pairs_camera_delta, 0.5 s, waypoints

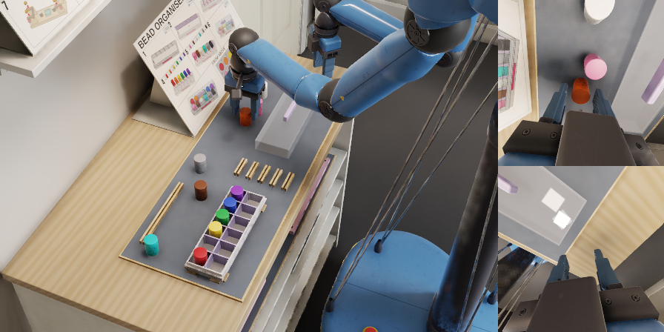R 204 -270 1997, 1 69 73, -37 -67 64, 46. L -10 -146 1922, 1 69 73, 92 28 -28, 46. Base. Camera 1344, -1 -69 -72

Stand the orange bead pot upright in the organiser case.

R: position x=+0 y=+0 z=+0 rotation rx=+0.0 ry=+0.1 rz=+0.3 | L: position x=+0 y=+0 z=+0 rotation rx=+0.0 ry=+0.0 rz=+0.0 grip=-46 | base forward=+0 left=+0 turn_left=+0.0
